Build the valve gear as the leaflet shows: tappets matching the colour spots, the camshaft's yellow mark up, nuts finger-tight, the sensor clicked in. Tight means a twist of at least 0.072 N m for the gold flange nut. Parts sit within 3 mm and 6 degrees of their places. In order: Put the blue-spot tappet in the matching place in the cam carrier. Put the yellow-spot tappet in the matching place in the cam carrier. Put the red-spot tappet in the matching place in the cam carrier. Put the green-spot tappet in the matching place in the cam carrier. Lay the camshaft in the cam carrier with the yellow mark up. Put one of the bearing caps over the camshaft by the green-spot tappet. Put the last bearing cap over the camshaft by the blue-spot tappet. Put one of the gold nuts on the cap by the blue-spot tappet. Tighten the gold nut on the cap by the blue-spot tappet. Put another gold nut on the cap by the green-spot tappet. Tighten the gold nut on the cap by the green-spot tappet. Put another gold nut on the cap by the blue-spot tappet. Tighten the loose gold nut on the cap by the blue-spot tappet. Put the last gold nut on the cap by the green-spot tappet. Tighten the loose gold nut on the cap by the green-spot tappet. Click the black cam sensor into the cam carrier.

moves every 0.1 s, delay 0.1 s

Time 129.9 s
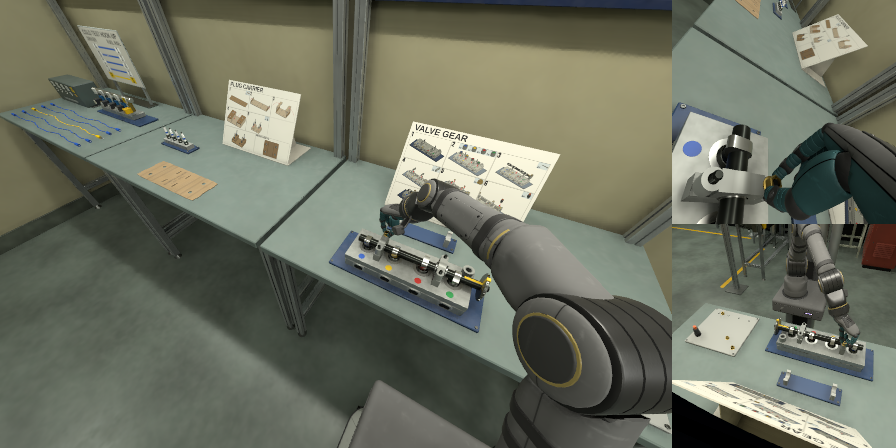C545 R535628363500600499463501593000t512530603i514549605m506536560e552560265

R501499500501559500500t506525488
R502498500501558499500m500500497
R502498500501554498500
R501498500501548498500
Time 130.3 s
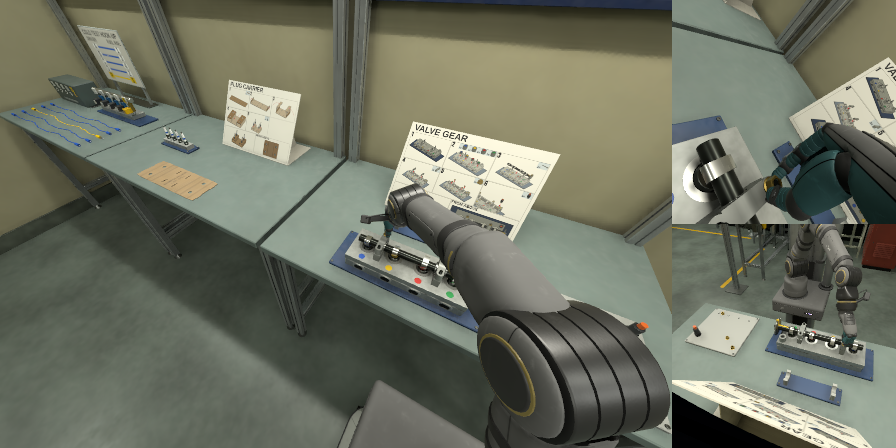C545 R534628363499600498526502597000t510530603i514549605m506536557e541559263

R501498500501544498500m500500498
R501498500501541499500t507526487
R501498500501540499500
R501499500500539499500t508527487m500501499
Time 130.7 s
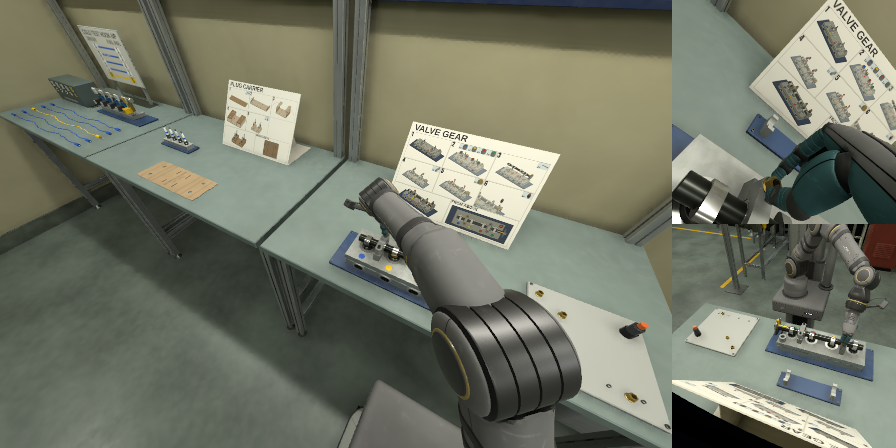C545 R535628363499600499570501571000t510529604i514548605m506536554e533563267

R501499500500539499500
R501499500500539499500
R501499500500539500500
R501499499500537500500t511527487i504475487m500501499
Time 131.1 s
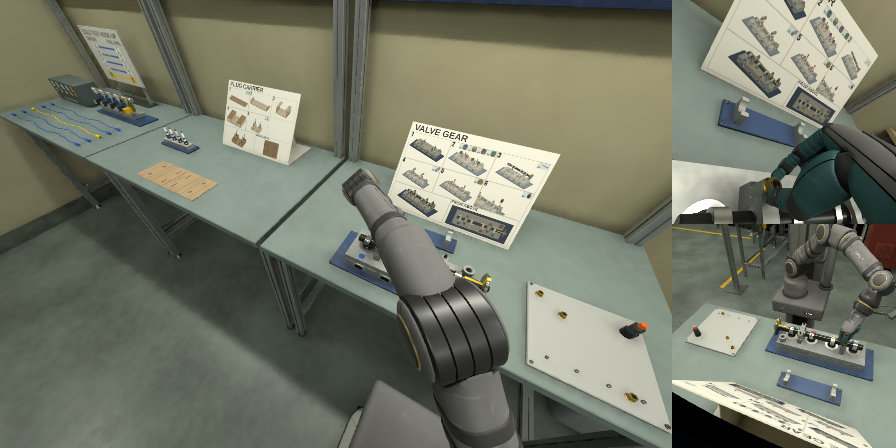C545 R535628363500600500594500535001t509529603i515548605m506537553e527570275

R501499499500527500500
hold
Rt514527487
hold
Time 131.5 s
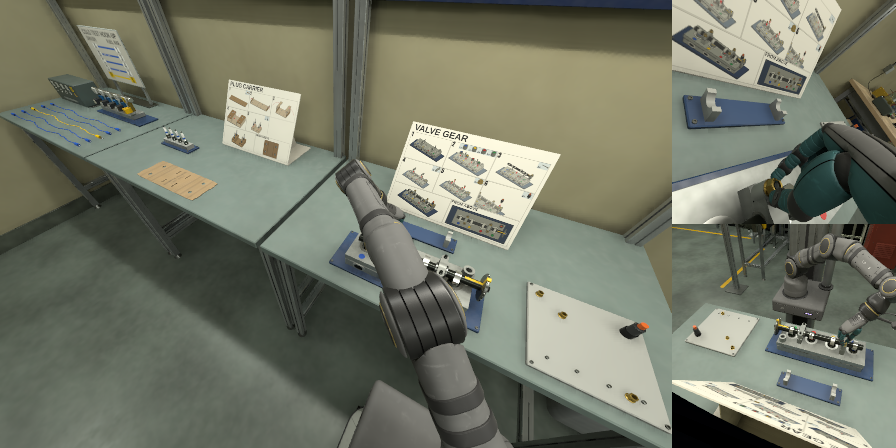C545 R535628363500600500600500502000t506530603i515547605m506538553e525579282

Rt516527487i504476487
hold
hold
R500498499t509515495i501487494
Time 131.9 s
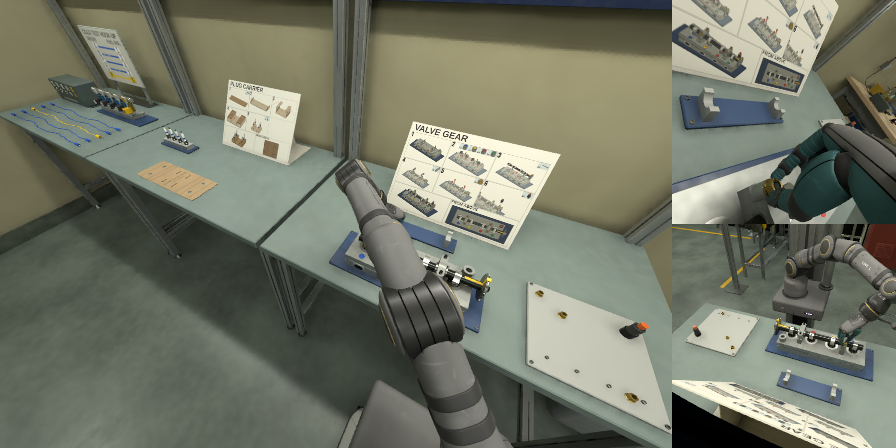C545 R535628363500600500600500501000t507530603i515547605m506538553e525580283

R500497499t499500500i500499500
Rt500499500i501501500
Rt500499500i501501500
Rt501498499i500501499
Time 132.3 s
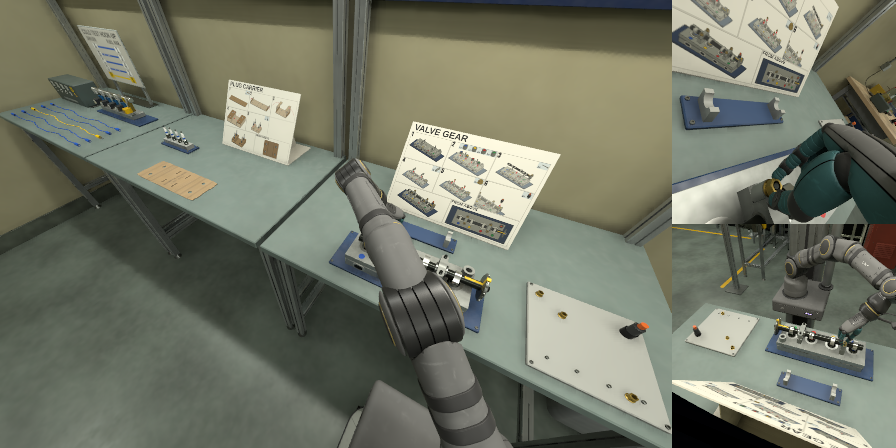C545 R535628363500600500600500501003t505528604i514549605m506538553e525580283

Rt501497500i500501500
Rt503495501i499505500m500499504
Rt505496501i499506500m500500505
Rm500500505
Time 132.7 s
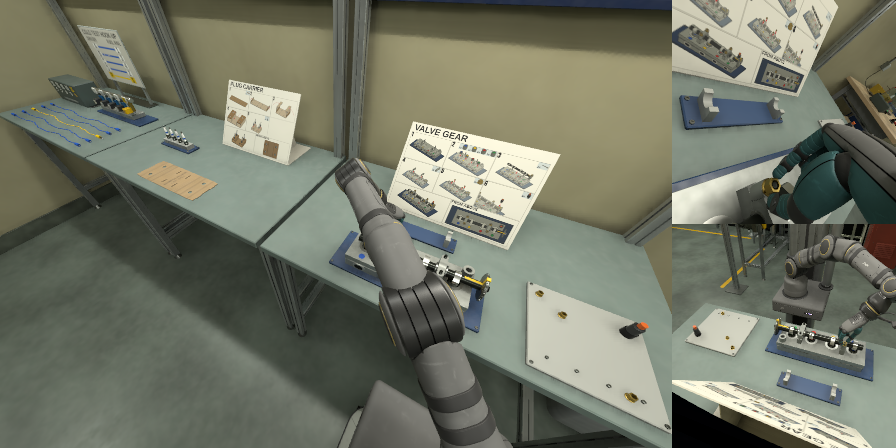C545 R535627363500600500600500501006t506526603i514552605m506538553e525580283

Rt504499501i499502500m500500505
Ri499500500
hold
R504495499t501500500m499500502
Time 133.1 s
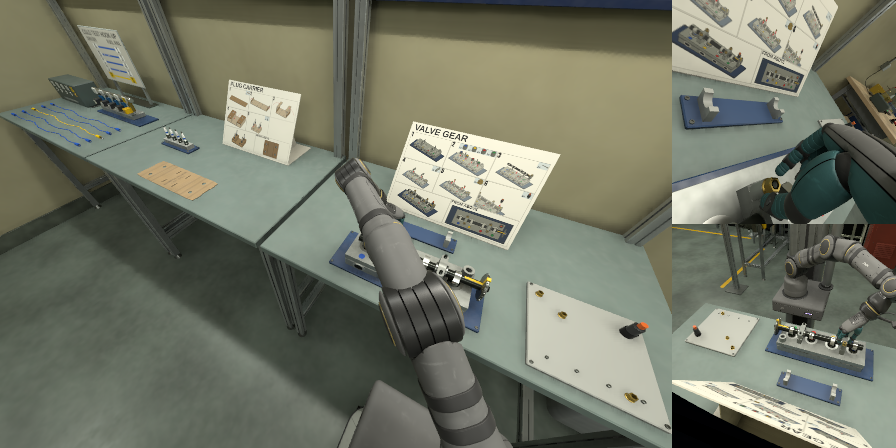C545 R535627363500600500600500501012t512523605i513557605m506537560e525580283

R510488497500499500500
R522482493500495500500
R536481489500490500500m500499501
R550485484500486500500t500498500i500501500
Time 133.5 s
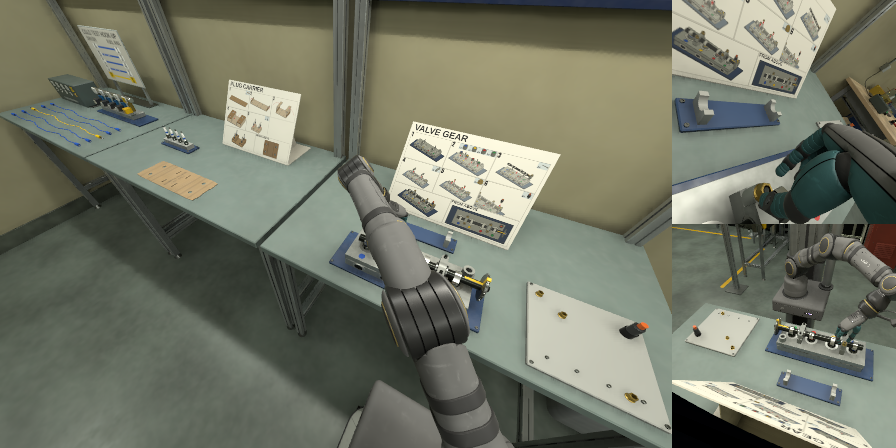C545 R537625362500600500600500503012t513523605i513557605m505537561e526578281

R560491480500483500500
R565497478500481500500
R567502477500480500500
R568505477500480500500
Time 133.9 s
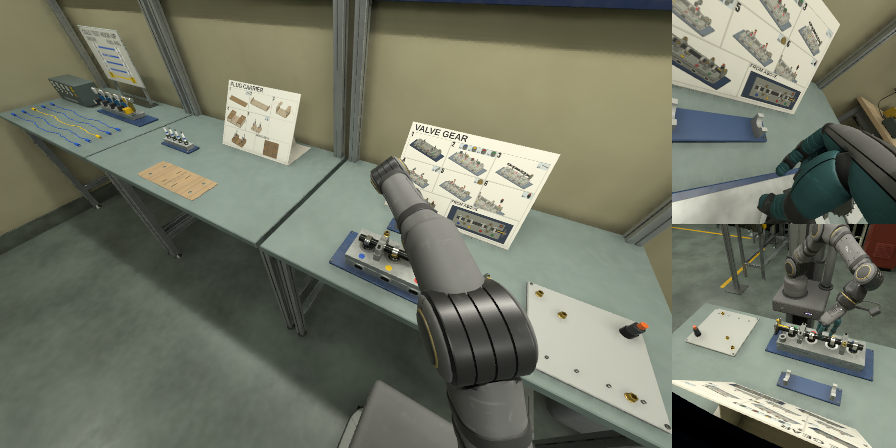C545 R554621357500600500598500520013t513521605i513557605m505536562e533565271

R568507477500481500500
R568509478500481500500
R568510478500481500500
R568511478500480500500
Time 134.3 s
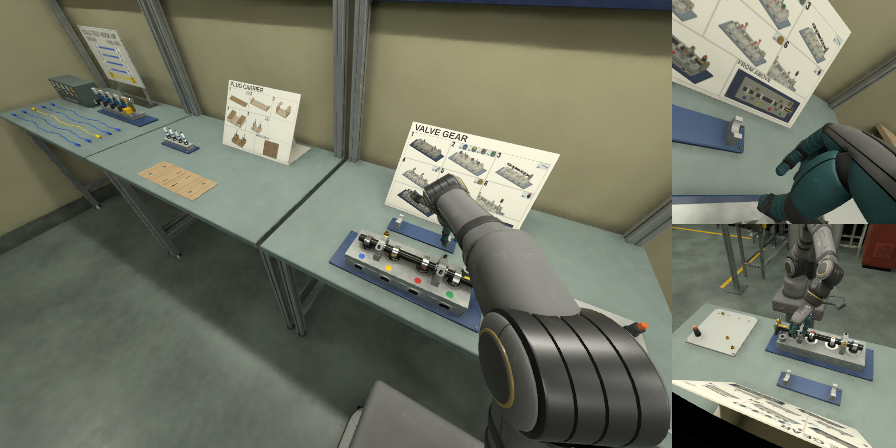C545 R575623350500600500591500541014t512521605i513557605m505536562e542558261

R568512478500480500500
R567514478500480500500
R566515478500480500500
R567516478501481500500
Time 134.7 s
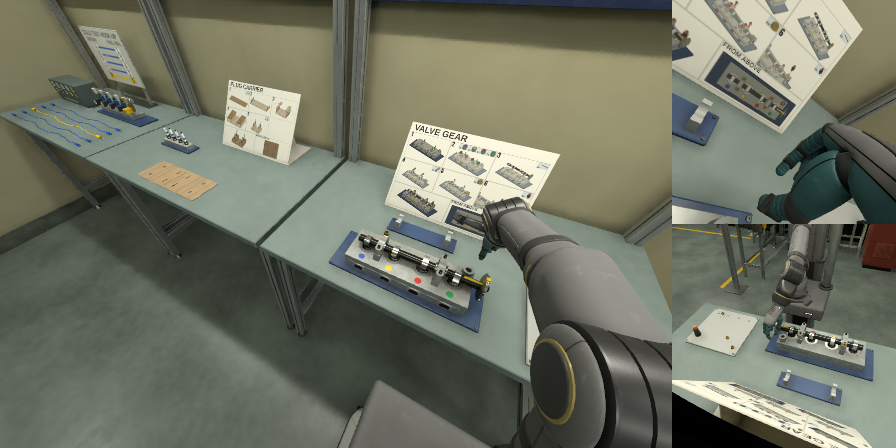C545 R597627342500600499580501560014t512521605i513557605m505536562e549556256

R567517478501481500500
R566519479501481500500
R563521480500481500500
R556522482501482500500
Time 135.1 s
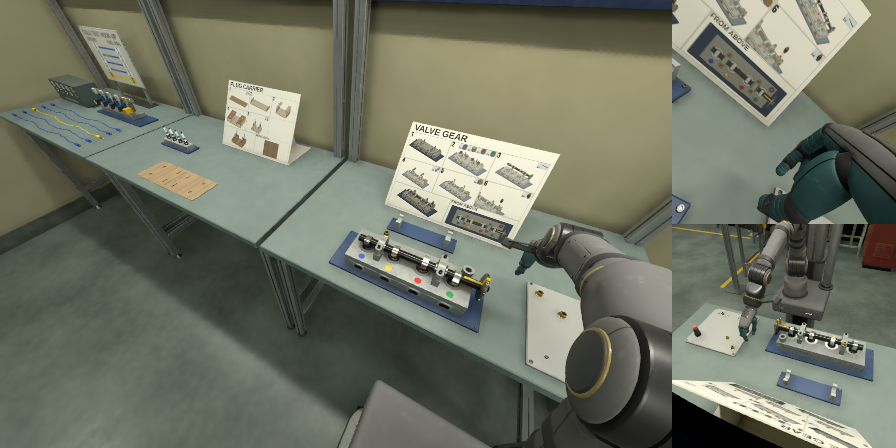C545 R617633335499600499566501575014t512521605i513557605m505536562e558557257

R546523485501485499500
R532519489501489499500
R518512494
hold
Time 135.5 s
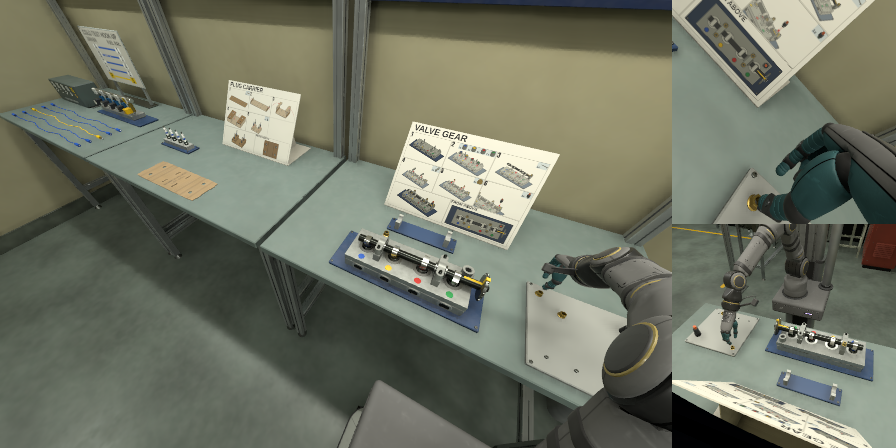C545 R633640330500600500552501586014t512521605i513557605m505536562e570561258

hold
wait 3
R500500500
R499501500
hold
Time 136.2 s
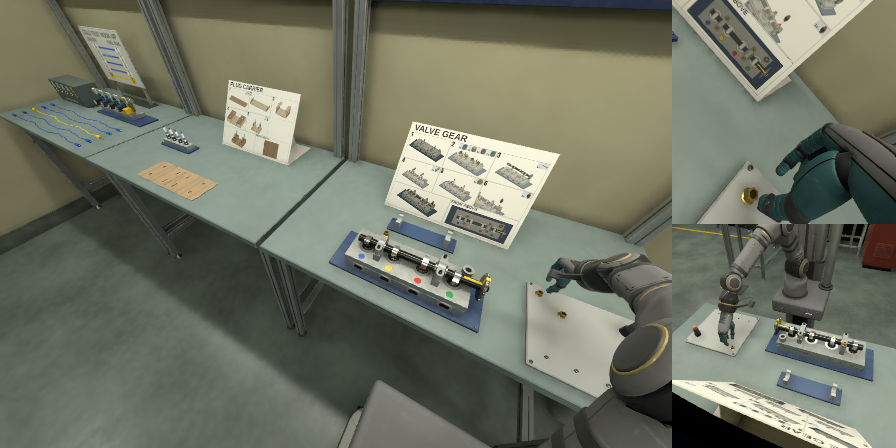C545 R635642329500600500550500587014t512521605i513557605m505536562e571562258

hold
hold
hold
R501510499
R501520498t500504500i500498500
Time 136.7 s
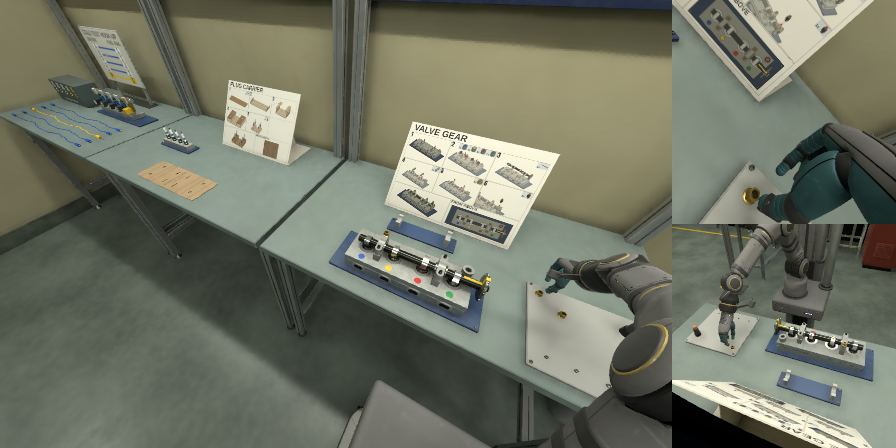C545 R635642329500600500550500587014t512521605i513557605m505536562e571562258

R500527498t500506500i500495500
R500524499t500506500
R500516500t500505500i500495500
Rt500505500i500495500
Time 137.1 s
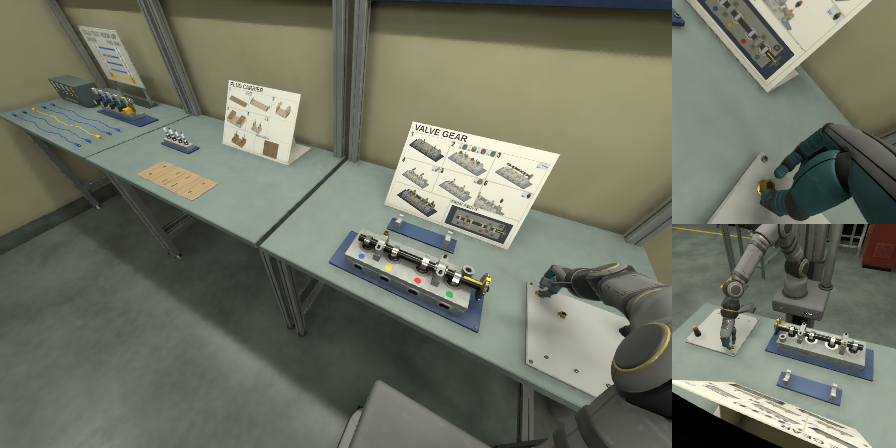C545 R635649329500600500550500587006t513526605i513553605m505536562e574563259

Rt500505500i500495500
Rt500501500i500498500
Rt501505498i501496498
Rt501509497i502492497m500500498
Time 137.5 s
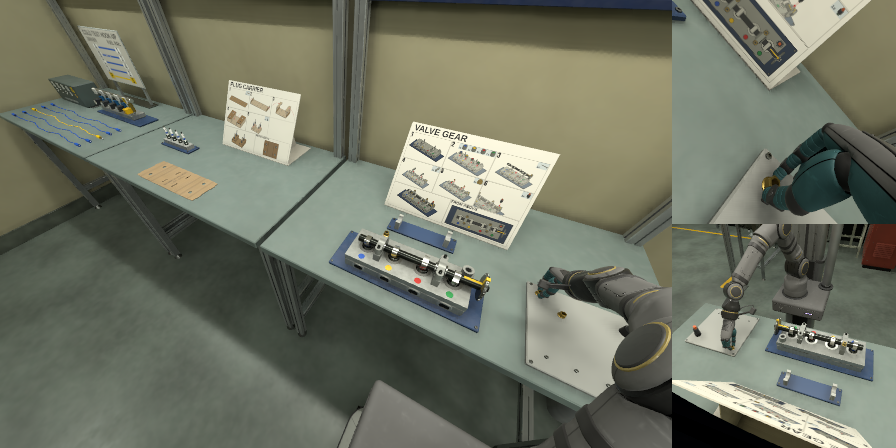C545 R635651329500600500550500587003t513528605i513551606m505536562e575564259

Rt501512496i502489496m500500497
Rt501511496
Rm500500497
hold
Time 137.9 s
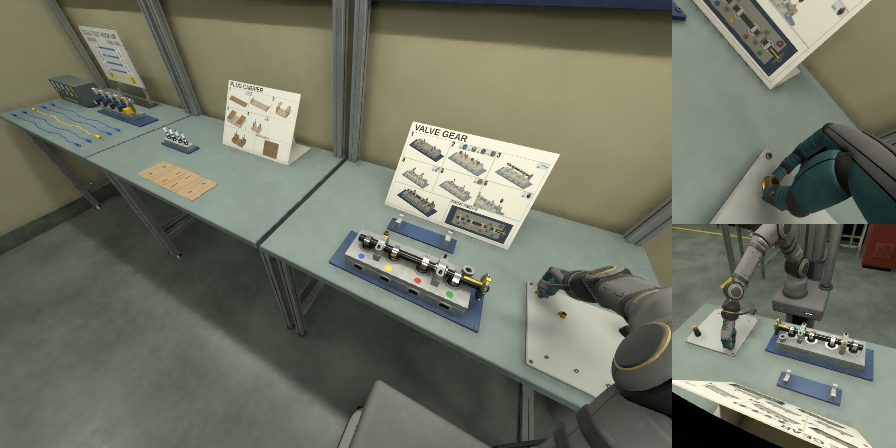C545 R635651329500600500550500587001t513530604i514550605m505536560e575564259

R499494500t501510497m500500497
R496484500500498501500
R489473500500493501500
R480463501500486500500m500500498
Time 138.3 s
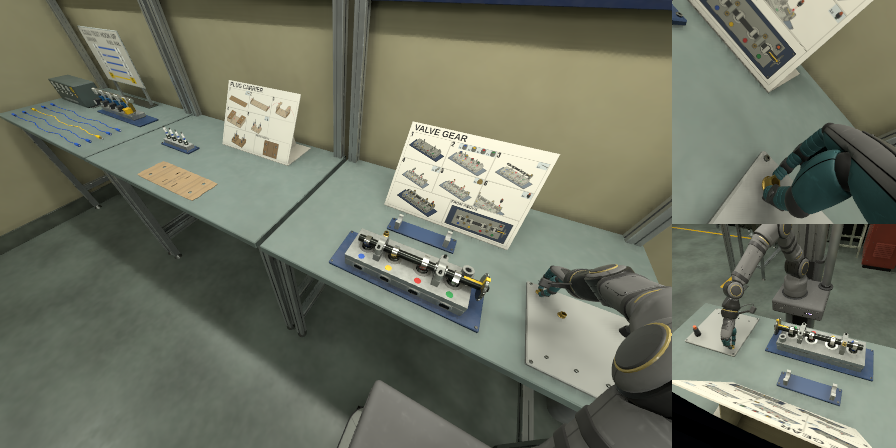C545 R634648329500600500549500587001t513529604i513550605m505537557e574563259

R470459501500480500500
R462458501500477500500
R456461501500476501500m500500498
R451465501500475501500
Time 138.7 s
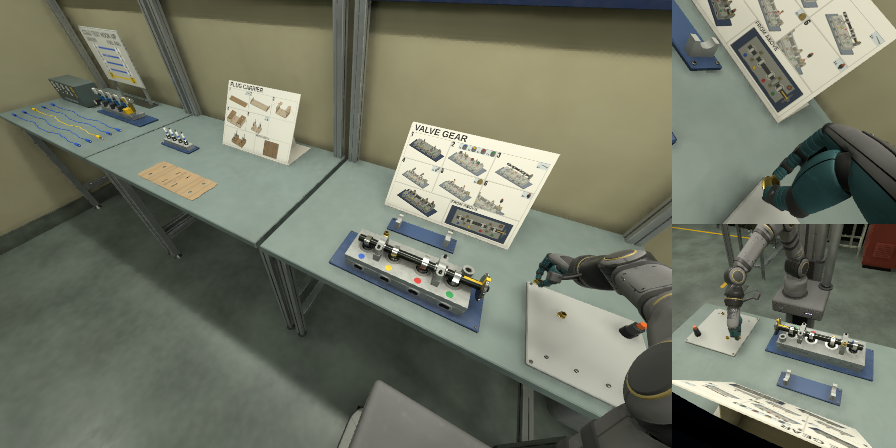C545 R625635329500600500530500595001t513529604i513550605m505537555e569559254

R448468501500475501500
R447471501500475500500m500501499
R445474501500475500500
R444477501500475501500
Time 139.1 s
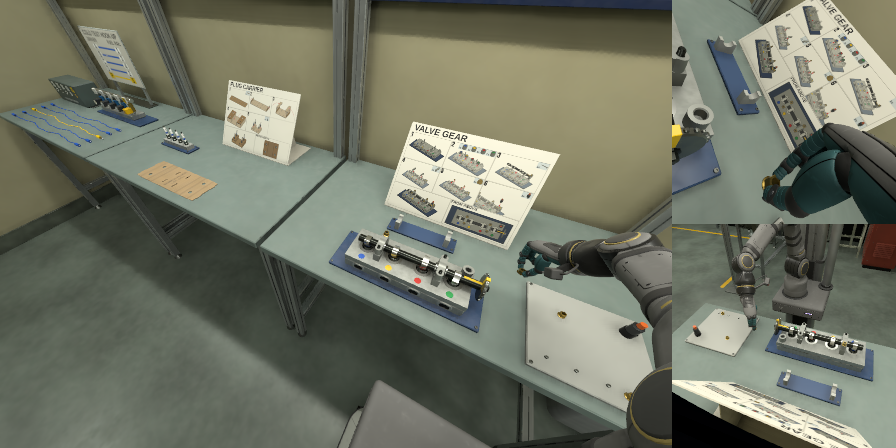C545 R608625330500600500503500600002t513529604i513550605m505537553e562555248

R443479501500475501500
R442482501500475501500
R441485501500475501500
R441489501499475501500
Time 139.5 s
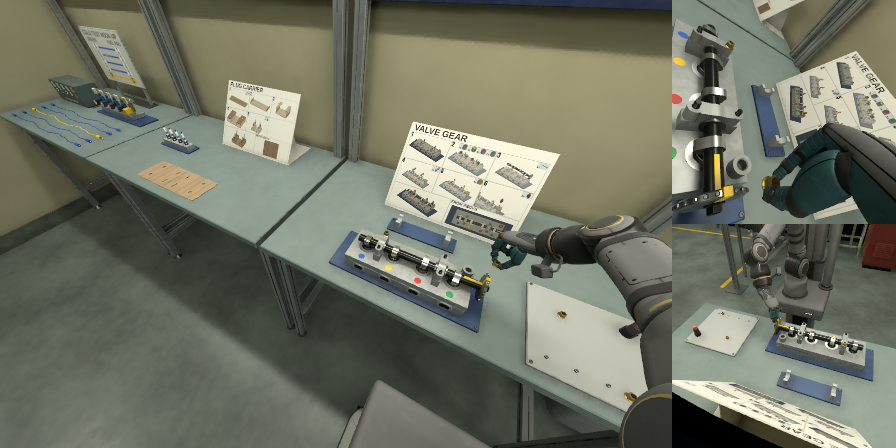C545 R592619331500600500479500598002t513529604i513550605m505538553e556554244

R441495501499475501500
R442501502500475500500
R449511501500477500500
R461521501500481501500
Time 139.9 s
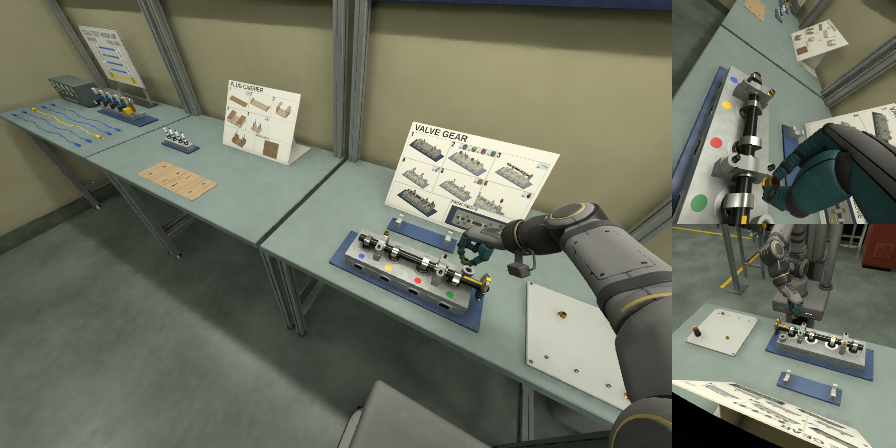C545 R571617331500600500450500587002t513529604i513550605m505538553e552553242

R475522500500486501500
R488516500
hold
hold
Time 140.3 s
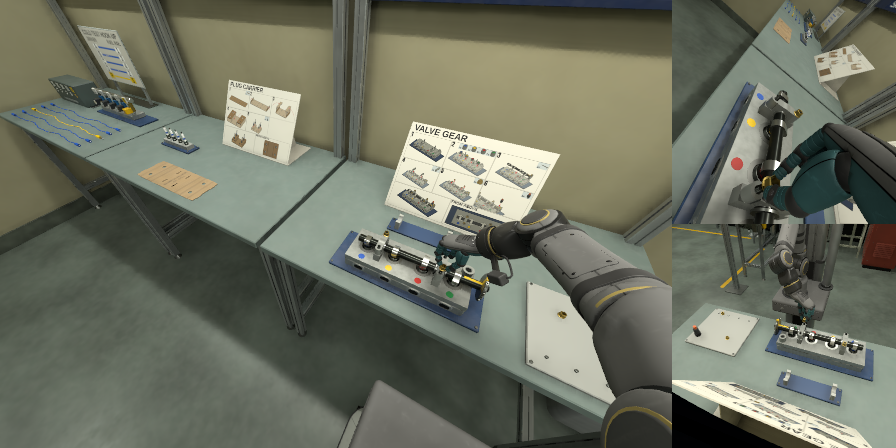C545 R562623331500600500437500578002t513529604i513550605m505538553e552553244

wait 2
Rt502511497
hold
R502500500
hold
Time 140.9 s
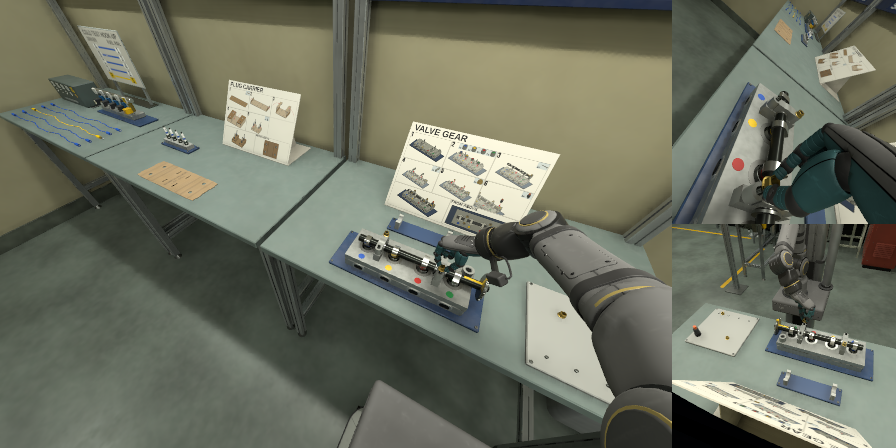C545 R562623331500600500437500578002t513529604i513550605m505538553e552553244

hold
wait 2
R501501501
R501503501
R501505501
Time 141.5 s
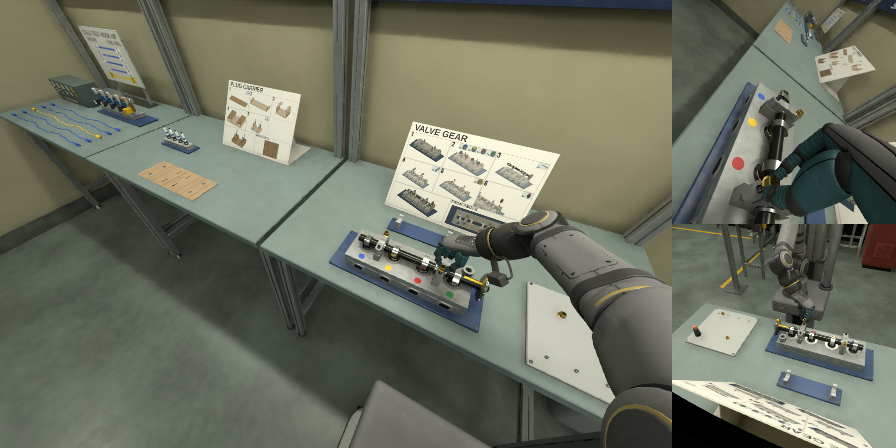C545 R563624331500600500437500578002t513530605i513550605m505538553e552553244

R501506501
R501506500
R501506500
R501505500
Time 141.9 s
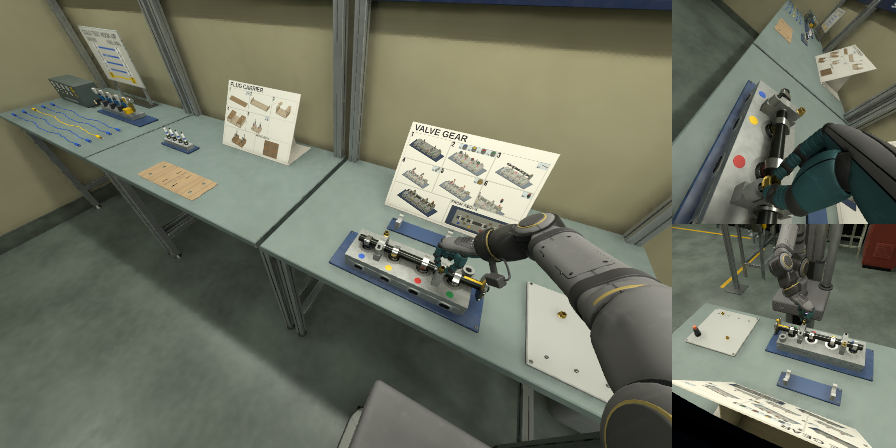C545 R563625332500600500437500578002t513530605i513550605m505538553e553553245

hold
hold
hold
R500501500500507500500t501513495i502488496
R499500500500517500500
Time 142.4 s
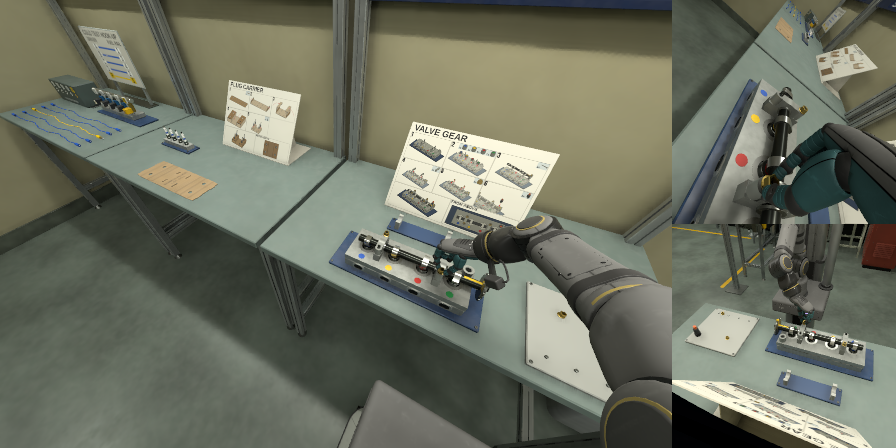C545 R563626332500600500437500578002t514529605i513550605m505538553e553553245

R499500500499537499500
R499500500499554500500
R500500500500563500500
R500500500501564500500t503514495e461502479
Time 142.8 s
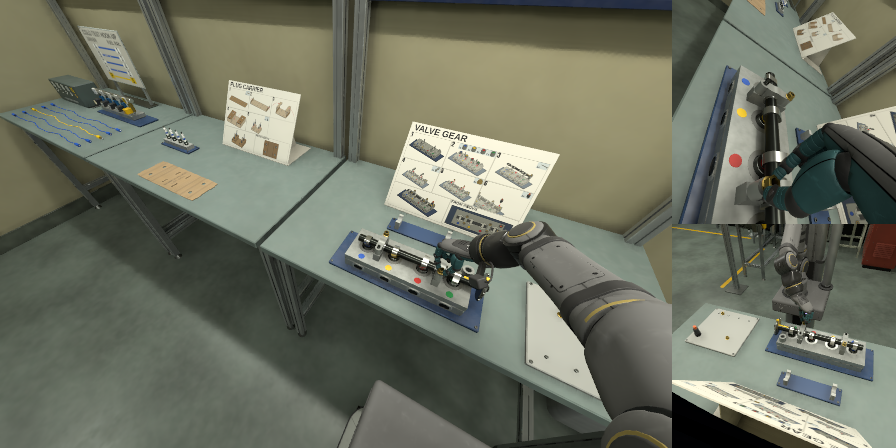C545 R562627331500600499464501593002t513529604i514549605m505538553e548553240

R500500501501562499500
R500499501501562499500e444510503
R500499501501563499500
R501500501501567499500e424528527
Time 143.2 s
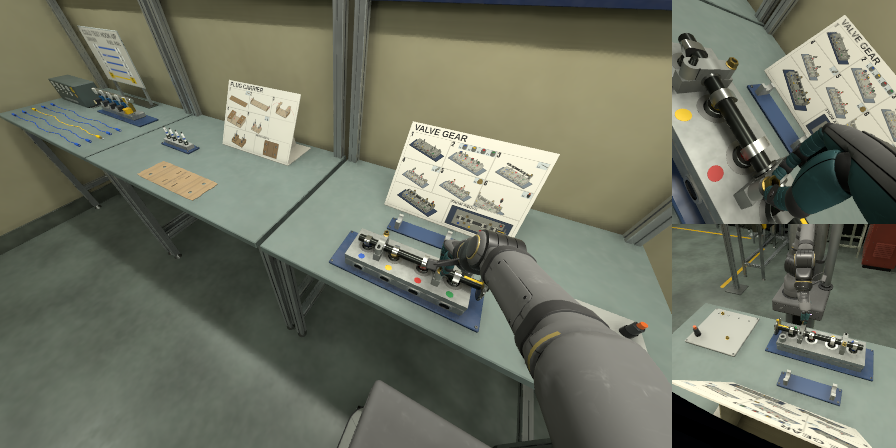C545 R562626331499600499532501595002t512529604i514550605m505538553e535553235

R501501502500571499500
R501502502499575499500
R501502502499575499500
R501502501499570499500
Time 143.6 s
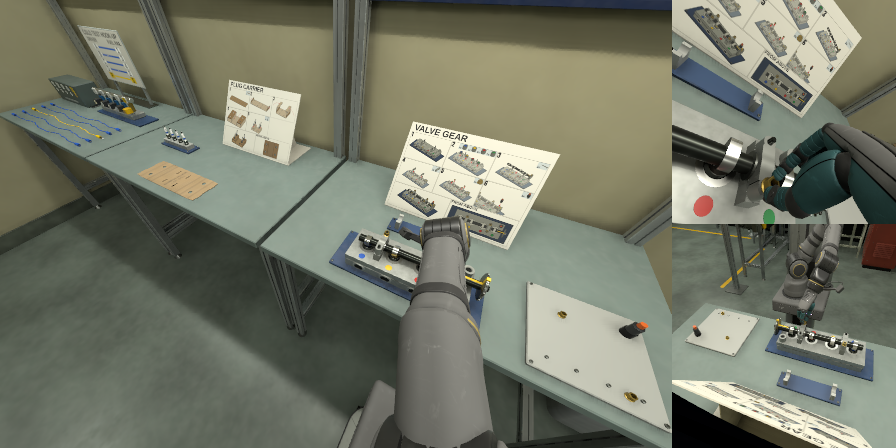C545 R562626331499600500583501556002t512529604i514550605m505538553e512563245

R501502501499558499500t504510497i501491497
R501502501500531500500t501503499i500497499
R501501501500501500500t500499500i500501500
R501500501500468500500t500499500i500501500
